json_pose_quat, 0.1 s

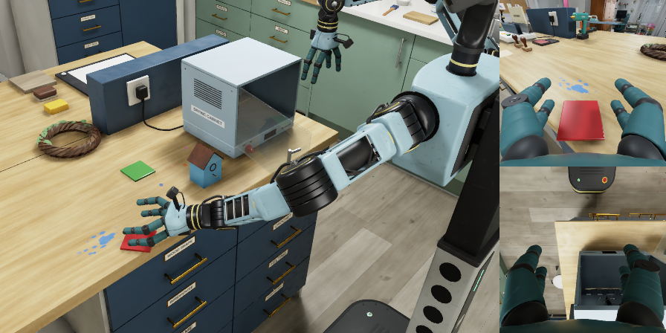R 485 -84 249, -2 0 -100, -1 100 0, 112, tips 19 -66 131, 19 66 131, -19 66 131, -19 -66 131. L 492 624 61, 78 58 -25, 60 -80 0, 89, tips 19 53 131, 19 -53 131, -19 -53 131, -19 53 131. Camera -300 1149 889, 53 -62 -57, -73 -68 5
{"right": {"position": [0.485, -0.084, 0.249], "rotation": [0.011, 0.005, -1.000, 0.000], "gripper": 0.112, "thumb": [0.019, -0.066, 0.131], "index": [0.019, 0.066, 0.131], "middle": [-0.019, 0.066, 0.131], "ring": [-0.019, -0.066, 0.131]}, "left": {"position": [0.492, 0.624, 0.061], "rotation": [0.192, -0.749, -0.248, -0.583], "gripper": 0.089, "thumb": [0.019, 0.053, 0.131], "index": [0.019, -0.053, 0.131], "middle": [-0.019, -0.053, 0.131], "ring": [-0.019, 0.053, 0.131]}}

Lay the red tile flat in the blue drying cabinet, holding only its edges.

{"left": {"position": [0.491, 0.626, 0.054], "rotation": [0.193, -0.749, -0.249, -0.583], "thumb": [0.019, 0.053, 0.132], "index": [0.019, -0.052, 0.131], "middle": [-0.019, -0.052, 0.131], "ring": [-0.019, 0.052, 0.131]}}
